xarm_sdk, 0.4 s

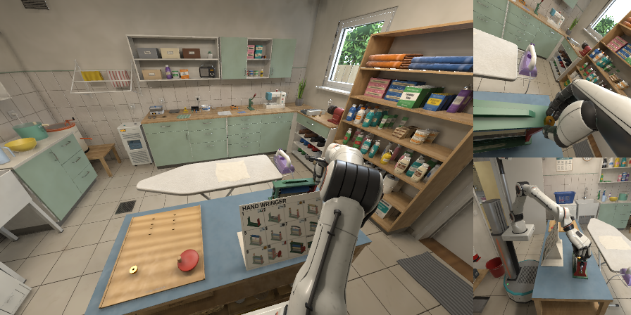R 646 -490 202, -1 0 -100, 82 -57 0, 21, tips 21 45 177, 31 88 178, 7 87 179, -14 60 88, -31 58 79. Base. Camera 30 135 816, 83 -18 -53, -21 -98 0
arm.set_servo_cartesian([646.4, -489.6, 201.8, -179.7, 0.2, 55.2])
arm.set_gripper_position(132)
arm.move_thumb(20.6, 44.9, 176.7)
arm.move_index(30.8, 87.6, 177.8)
arm.move_middle(7.5, 87.2, 178.5)
arm.move_ring(-14.0, 59.5, 88.3)
arm.move_little(-31.1, 58.2, 79.3)
base.move(0.0, 0.0, 0.0)

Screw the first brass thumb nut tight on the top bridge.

arm.set_servo_cartesian([646.0, -489.9, 201.8, -179.7, 0.2, 55.0])
arm.set_gripper_position(33)
arm.move_thumb(29.9, 49.9, 175.2)
arm.move_index(24.5, 88.7, 177.2)
arm.move_middle(1.7, 79.5, 177.4)
arm.move_ring(-14.1, 59.5, 88.6)
arm.move_little(-30.8, 58.2, 79.3)
base.move(0.0, 0.1, 0.0)
